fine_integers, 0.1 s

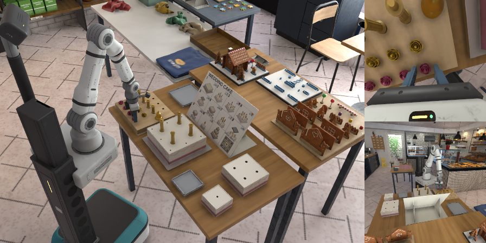R 390 -27 51, 0 0 -100, -61 -79 0, 44. Base. Camera -712 -1073 1330, 63 41 -66, 55 -84 1
38965,-2721,5144,-29699,10161,-66,4383,0,0,0

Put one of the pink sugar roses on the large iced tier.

39009,-2720,4530,-29695,10158,-95,4383,-2,-1,0
